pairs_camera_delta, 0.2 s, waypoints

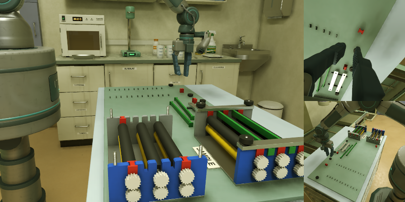R 151 -126 1089, -1 96 28, 96 -6 27, 23. Base. Camera 296, 1 -96 -28

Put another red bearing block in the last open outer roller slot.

position x=+6 y=+29 z=+63 rotation rx=+0.0 ry=+7.2 rz=+1.9 | base forward=+1 left=-1 turn_left=+0.0
